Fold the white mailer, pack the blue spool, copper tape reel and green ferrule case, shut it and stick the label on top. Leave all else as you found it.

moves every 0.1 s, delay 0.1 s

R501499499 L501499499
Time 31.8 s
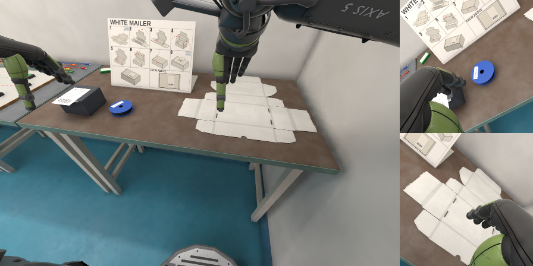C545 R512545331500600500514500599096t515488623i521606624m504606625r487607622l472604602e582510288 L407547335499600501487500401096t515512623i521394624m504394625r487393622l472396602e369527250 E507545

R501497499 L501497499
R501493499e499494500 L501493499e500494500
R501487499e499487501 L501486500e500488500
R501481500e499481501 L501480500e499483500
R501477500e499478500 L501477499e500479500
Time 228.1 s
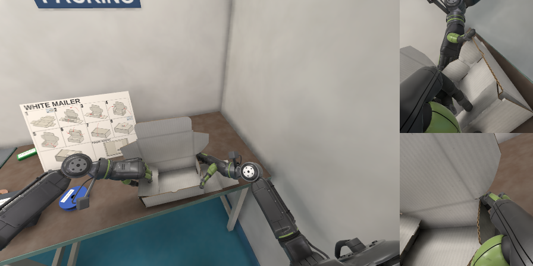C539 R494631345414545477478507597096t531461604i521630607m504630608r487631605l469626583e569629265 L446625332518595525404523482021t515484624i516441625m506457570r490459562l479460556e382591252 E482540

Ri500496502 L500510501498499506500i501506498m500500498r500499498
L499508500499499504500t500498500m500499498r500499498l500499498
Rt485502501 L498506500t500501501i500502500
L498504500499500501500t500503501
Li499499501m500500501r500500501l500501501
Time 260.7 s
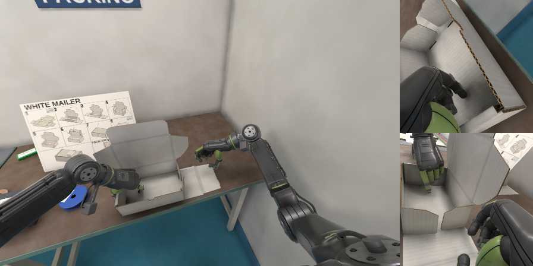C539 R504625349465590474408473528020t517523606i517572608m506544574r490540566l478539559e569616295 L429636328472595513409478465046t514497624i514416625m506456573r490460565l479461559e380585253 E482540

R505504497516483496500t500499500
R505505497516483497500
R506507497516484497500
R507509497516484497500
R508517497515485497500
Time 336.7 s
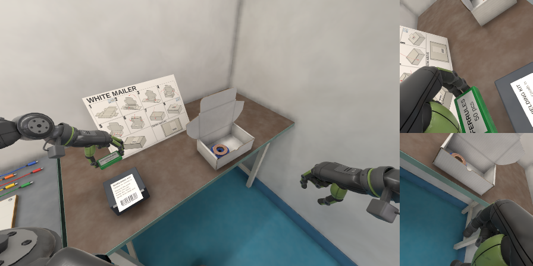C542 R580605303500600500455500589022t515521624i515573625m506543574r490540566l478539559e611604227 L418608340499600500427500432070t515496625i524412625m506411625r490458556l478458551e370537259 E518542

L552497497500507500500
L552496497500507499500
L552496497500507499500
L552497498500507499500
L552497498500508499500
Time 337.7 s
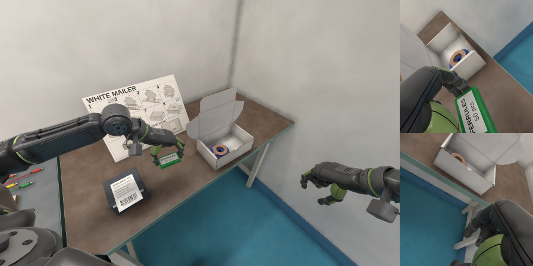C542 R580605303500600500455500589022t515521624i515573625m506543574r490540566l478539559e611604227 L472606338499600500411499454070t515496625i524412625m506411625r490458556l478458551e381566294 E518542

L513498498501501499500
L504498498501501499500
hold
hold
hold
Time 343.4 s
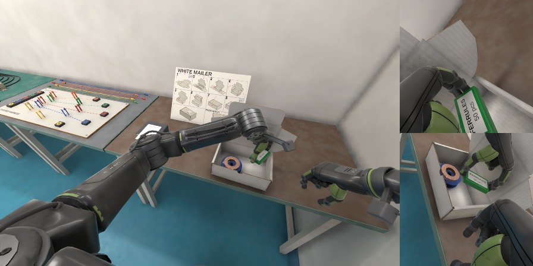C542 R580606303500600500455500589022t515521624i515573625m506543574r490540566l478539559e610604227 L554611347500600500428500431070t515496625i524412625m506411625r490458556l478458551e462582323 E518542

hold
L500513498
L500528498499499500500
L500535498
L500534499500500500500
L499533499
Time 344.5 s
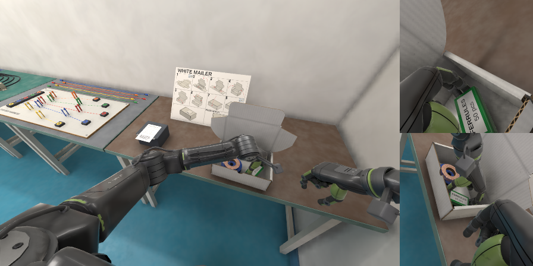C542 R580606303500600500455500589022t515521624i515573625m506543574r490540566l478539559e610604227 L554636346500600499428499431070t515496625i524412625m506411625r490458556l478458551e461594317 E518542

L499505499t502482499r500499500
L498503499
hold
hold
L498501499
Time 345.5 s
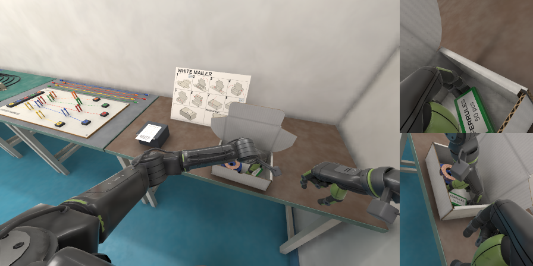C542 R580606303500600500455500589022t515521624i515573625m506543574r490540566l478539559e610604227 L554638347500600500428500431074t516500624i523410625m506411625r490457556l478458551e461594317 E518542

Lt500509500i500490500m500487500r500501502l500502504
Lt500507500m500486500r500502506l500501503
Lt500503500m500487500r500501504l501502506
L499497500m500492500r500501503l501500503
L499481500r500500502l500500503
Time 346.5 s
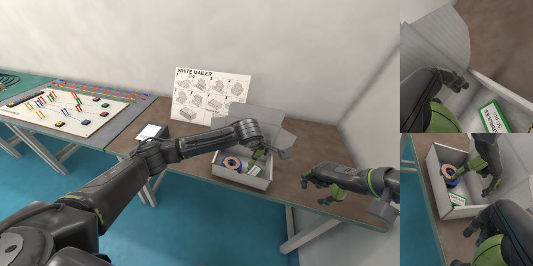C542 R580606303500600500455500589022t515521624i515573625m506543574r490540566l478539559e610604227 L550615347503600499430502429081t515501625i523407626m506402625r490460565l479461559e457586322 E518542

R493485511502506500500t500507499i500495499m500500499r500500499l500501500 L444485511495491488500t500489500i500511500m500512500
R488472522503512500500t500501500i500500501m500500501r499500500 L439494511494490486500t500488500i500511500m500512500
R486463530504516501500t500507499i501494499m500500499r500500499 L439498511494489486500t500487500i500511500m500512500
R486460532505517501500t500498500i500501500m500500501r500500501e499477545 L440498511494489486500t500489500i500510500m500512500
R486459532505518501500e503467542 L441497511494489486500t500498500i500505500m500505500
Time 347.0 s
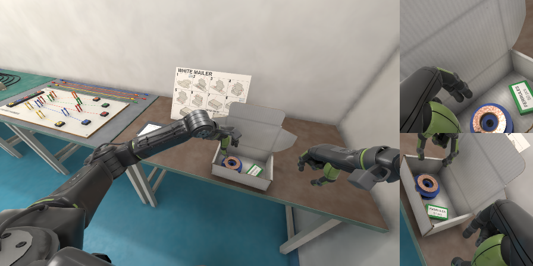C542 R575591315499600506476494597014t515526624i516569625m506543574r490540566l478539559e610598244 L521610353529595492446510416044t515482625i523424626m506422625r490460566l479461559e423591316 E518542

R484460533505518501500e499465543 L441497512494489486500t500498500i500504500m500505500
R480462535505518501500e492464545 L444498518494489485500m500501500
R475465537505518500500e486463545 L447499525494489485500t500493499i500504499m500503499r500500498l500500499
R471469540505517500500e481461544 L451499534494489486500t500497500i500502500m500501500r499500500l500500501
R467474541505516500500e472466543 L458499539495489486500t501492498i500504499m500505499r500500498l500500499
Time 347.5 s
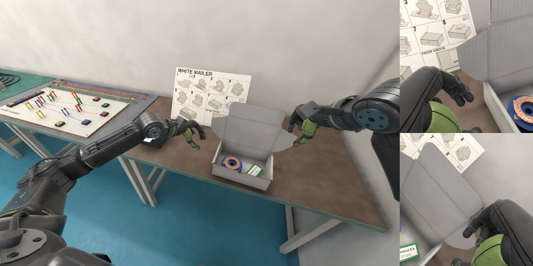C542 R566574334502599513506487599019t515523624i515571625m506543574r490540566l478539559e607582264 L495609363553584491466512407035t515478624i523429625m506426625r490460565l479461559e400589304 E518542

R464478541504515500500 L466499543495488485500t500502500i500498500m500501501r500500501l500500501
R462482541504514500500 L474496543494488484500
R466487541503513499500e459473531 L490492534494488484500
R474491541503511499500e471466521 L509488522494487484500
R490498536502506500500e484473511 L529484508494488486500
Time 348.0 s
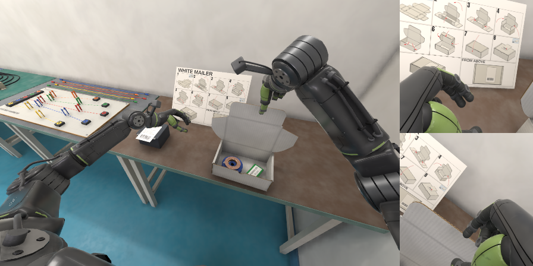C542 R548564357508598518532481593019t515523624i515571625m506543574r490540566l478539559e589565284 L483606384577564497490507401036t515479624i523428625m506428625r490460566l479461560e398589300 E518542

R504504528e493488504 L541481498495490487500
R508504515501500501500 L540483493496492490500
L531487494497493492500
L516492496
R499500498
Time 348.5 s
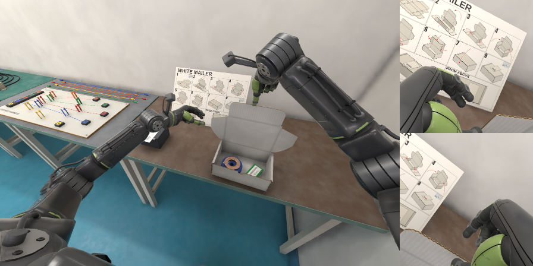C542 R548565368508598519535479591019t515523624i515571625m506543574r490540566l478539559e583558288 L500599384588547506507500400036t515479624i523428625m506428625r490460566l479461560e408597303 E518542

hold
hold
hold
hold
R502499498 L502499498
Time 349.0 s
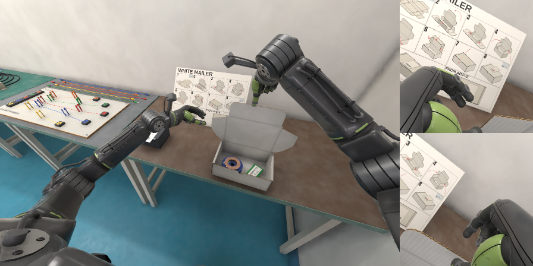C542 R548565368508598519535479591019t515523624i515571625m506543574r490540566l478539559e584558287 L501599384588547506507500400036t515479624i523428625m506428625r490460566l479461560e409598303 E518542

R502498498 L503499497
hold
L502498498
hold
hold
hold
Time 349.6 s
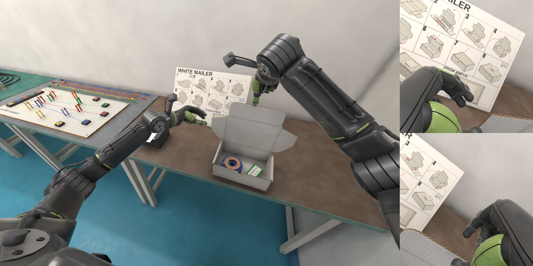C542 R548565368508598519535479591019t515523624i515571625m506543574r490540566l478539559e584558287 L502599384588547506507500400036t515479624i523428625m506428625r490460566l479461560e410598303 E518542

R501499498 Lt500504501i500495501m500504498
Lt500514502i498485502m499517487
Lt500524501i496474501m499527469
Lt500526499i494476499m500524460
Lt500519497i494486497m501512466
Lt500511497i495492497
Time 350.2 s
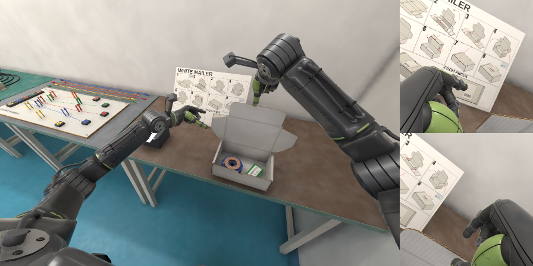C542 R548565368508598519535479591019t515523624i515571625m506543574r490540566l478539559e584558287 L502599384588547506507500400062t515505625i519400626m505456589r490460566l479461560e410598303 E518542

Lm501501493
Li499494498m500499496
Li500497499m500499497
hold
hold
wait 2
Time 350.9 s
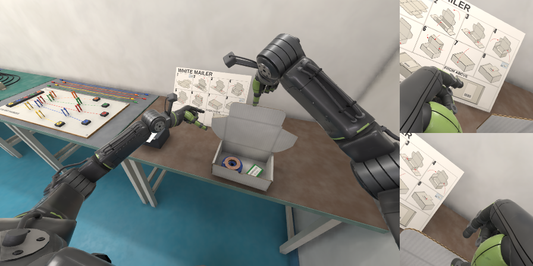C542 R548565368508598519535479591019t515523624i515571625m506543574r490540566l478539559e584558287 L502599384588547506507500400072t515512623i515394624m506457575r490460566l479461560e410598303 E518542

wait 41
R502499498 L502499498 B500501500
R504499498 L504499498 B500503500
R507499497 L506499497 B499506500
R508499497 L508499497 B499508500
R509499496 L509498496 B499510500
R511498496 L511498496 B499512500
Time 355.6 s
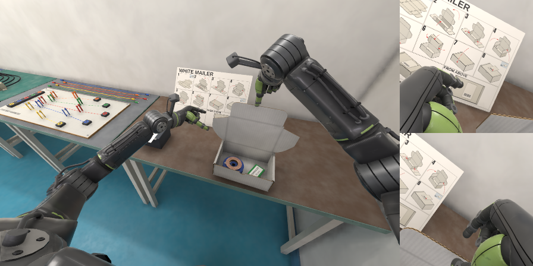C542 R550565367508598519535479591019t515523624i515571625m506543574r490540566l478539559e585558287 L504599383588547506507500400072t515512623i515394624m506457575r490460566l479461560e411599304 E518542

R514499496 L513499496e509502505 B499514500
R514499496 L514499496e509502505 B499514500
R514499495 L515498496 B499515500
R516498495 L516498495 B499515500
R516499495 L515499495 B498515500
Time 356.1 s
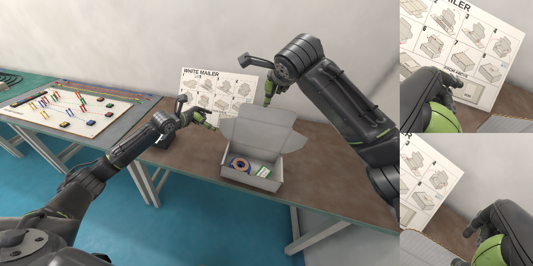C542 R557565365508598519535479591019t515523624i515571625m506543574r490540566l478539559e591559284 L511598382588547506507500400072t515512623i515394624m506457575r490460566l479461560e416600305 E518542

R515499495 L515499495 B498515500
R514499495 L514498495 B499515500
R513499496 L513498495 B499513500
R511499497 L511499497 B499511500
R511499496 L511499497 B499510500
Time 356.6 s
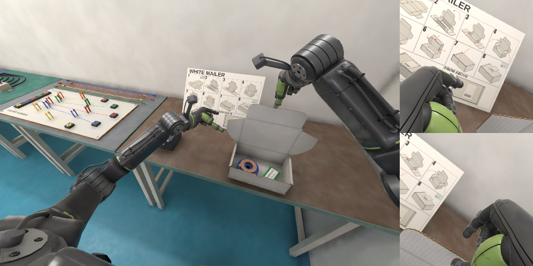C542 R565565364508598519535479591019t515523624i515571625m506543574r490540566l478539559e596561281 L518598380588547506507500400072t515512623i515394624m506457575r490460566l479461560e422603307 E518542

R509499496 L509498496 B499508500
R506499497 L506499497 B500506500
L503499498 B500504500
R503499499 L502499499
hold
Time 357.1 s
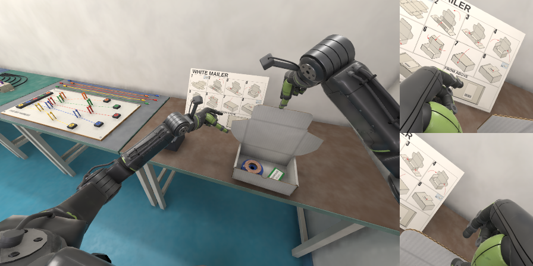C542 R568565363508598519535479591019t515523624i515571625m506543574r490540566l478539559e598561279 L522598379588547506507500400072t515512623i515394624m506457575r490460566l479461560e425604307 E518542

hold
hold
L500499498
hold
hold
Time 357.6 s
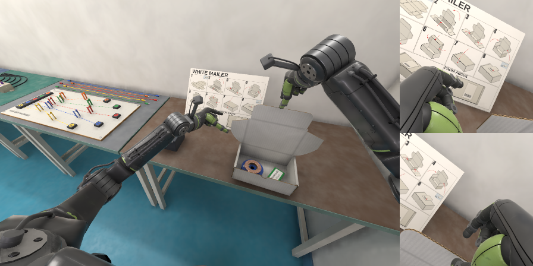C542 R569565363508598519535479591019t515523624i515571625m506543574r490540566l478539559e597561279 L522598379588547506507500400072t515512623i515394624m506457575r490460566l479461560e425604307 E518542

hold
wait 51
R502509500t500506500i500495500 L501499498t500487502i500506502
R504519501t500502500i500497500r500500499 L502499497t500482502i500511502
R505524501t501514497i502487497m500500498r500500498l501500499 Li500512501
R504520501501499501500t500503500i500497500m500501500r500500499l501500500 Lt500489500i500511500
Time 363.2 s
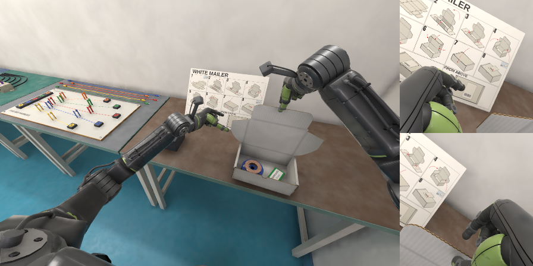C542 R570570363508598519535479591014t515526624i515568625m506543574r490540566l478539559e598564278 L523598379588547506507500400054t515499625i515403626m506457575r490460566l479461560e425604307 E518542

R502512500i499499501m500500501 L500498499500499499500t500489500i500510500
R501503499500500500500t500498502i499502502m500500501r500500501 L500498499t500487500i500512500
Rt500501501i500498501 Lt500488500i500511500
Rt500503500i500495500 Li500510500
R499499499t499505500i500494500 Lt500498500i500505500
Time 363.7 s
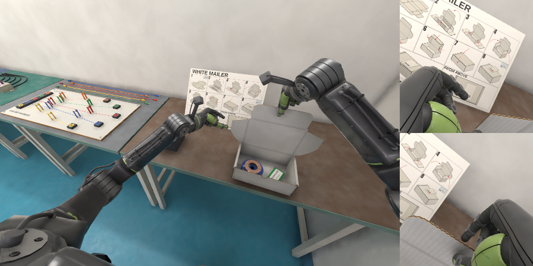C542 R571575364507598519535479591007t515531624i516563626m506543574r490540566l479539559e599567277 L523598379588547507508500400027t515481625i515422626m506457575r490460566l479461560e425605307 E518542

Rt499505500i500494500 Lt500498500i500506500
Rt500504500i501494500 Lt500497499i500506499m500500499l500500499
Rt500505500i501494500 Lt501485497i501517497m500500497r500500498l500500498
Rt500505500i501494500 Lt501500500i500501500m500499500r499500500l501500500
Rt500505500i500495500 Lt500503501m500500501r500500501l500500501
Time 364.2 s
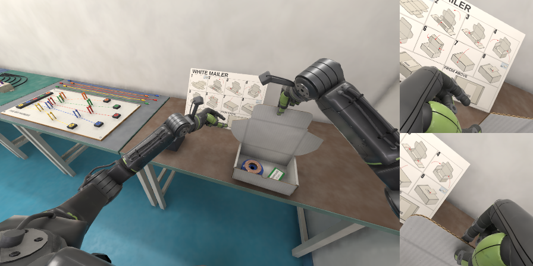C542 R570575364507598519535479591000t515537625i516555626m506543574r490540566l479539559e599567277 L523598379588547507508500400012t515472623i516434624m506457573r490460565l478461559e425605307 E518542

Rt501504498i501494498 Lr500500501
Rt502518492i503480491m500500498r500500498l500500499
Rt504532484i506470483m500500497r500500497l500500497 Lt500501500
Rt505538479i506467479m500500497
Rt504536480m500500497r500500497
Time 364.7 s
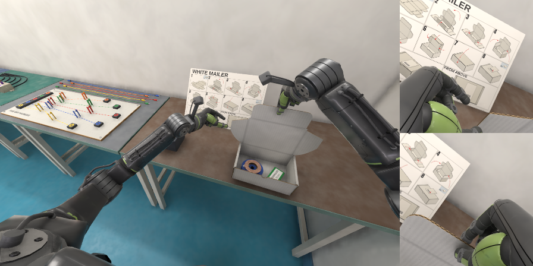C542 R570575364507598519535479591000t516539624i519550625m506544572r490540564l479540557e599567277 L523598379588547507508500400021t515478625i515428625m506457574r490460566l478461560e425605307 E518542

Rm500500497r500500497l501501498
Rm500500497l501501498
R500498497502500499500m500500497r500500497l501501498
R498499491509500497500t506535481m500500497l500500498
R496501485518500494500m500500497r500501497l500500498
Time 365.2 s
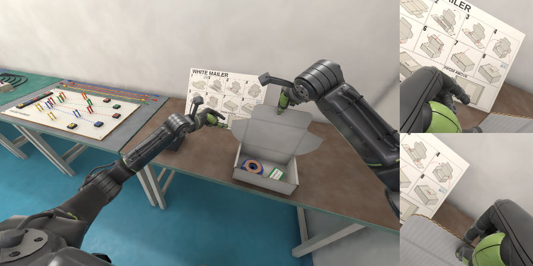C542 R570575363509597522535477591000t515540624i517551625m506544568r490540560l479541554e599568276 L523598379588547507508500400021t515478625i515428625m506457574r490460566l478461560e425605306 E518542

R495503482522500492500
R496504483522500492500m500500497r500501498l500501498
R497507487521500492500e511520480
R498510492521500492500
R500514496522500492500m500501499r499501499
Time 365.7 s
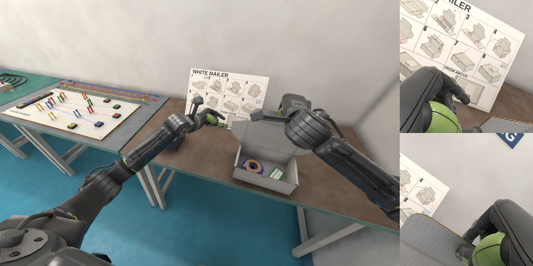C542 R568576358522579557528439574000t515540623i517551625m506544563r490541557l479541552e606578267 L523598379588547507508500400021t515478625i515428625m506457574r490460566l478461560e426605307 E518542

R501519498522501492500
R502524500521501492500
R502527501521501492500t506532483i508464478r500502499e497526483
R503531501521501492500e494524485
R503533501519500493500t504524489i505471485r500501499
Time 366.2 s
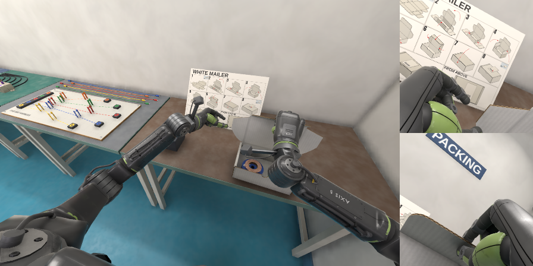C542 R568583358532545584517411542000t515542623i516553626m506545563r490543556l478541551e606592258 L523598379588547507508500400021t515478625i515428625m506457574r490460566l478461560e426605307 E518542

R502528499511500495500t501509497i502490497r500499500
R501521497t500500499i500502500
R502519499t500499499i499504500
R503521502t500497499i499504499
R503521504t500486500i499512498m500499505r500500503l500500503
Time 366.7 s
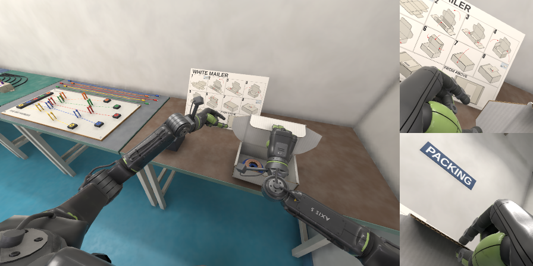C542 R568595357533530589510405528000t515538623i516560627m506545563r490542556l478541551e603600253 L523598379588547507508500400021t515478625i515428625m506457574r490460566l478461560e426605307 E518542

R504520505t500484500i499511497m500499504r500499504l500499503
R504519504t500490501i499509497m500499508r500499507l501497504
R504516503t500497501m500500506l501498504
R503512502t500501501i499497499m500500506r500499505l500500503
R502506498t500496501i499499500r500500502l500500503e500499501
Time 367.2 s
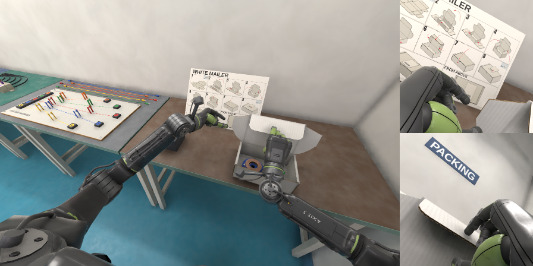C542 R568603359533530589510405528020t515525624i515576624m506543571r490541563l479539557e601603252 L523598379588547507508500400021t515478625i515428625m506457574r490460566l478461560e426605307 E518542

R499496483t500496500i500498500m500500502r500500502e507498494
R497486467499501501500i501497500e513498485
R500480457498500505500i501496501l500500501e518497476
R509479455497498510500i501495501e523491471
R522483465495496516500e528483468
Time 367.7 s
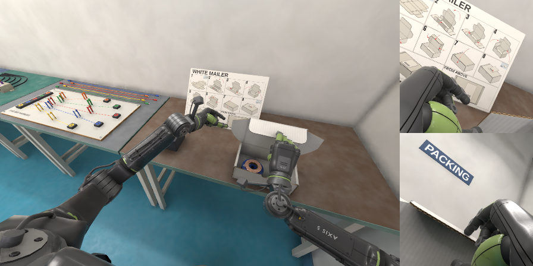C542 R568596342530535589517406531022t515521624i515574625m506543574r490541566l478539559e609601242 L523598379588547507508500400021t515478625i515428625m506457574r490460566l478461560e426605307 E518542

R533488477493495521500i500496500e529477467
R537491484492495523500i500498500e529471466
R537491485492495523500i500500501e527467465
R536491486493494523500i500501500e524463463
R535493487493494523500e520461463
